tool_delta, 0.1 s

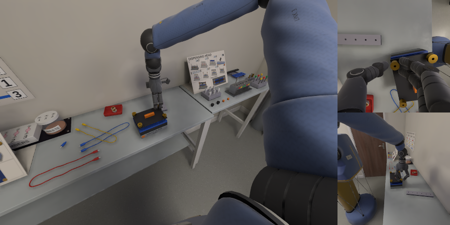R -75 470 611, 0 100 0, 25 0 -97, 25, tips 0 -24 176, 15 23 178, -15 23 178. Base. Camera 591, 0 66 75, 100 0 0

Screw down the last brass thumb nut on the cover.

R498500499500500453499t500500500i500500500m500500500
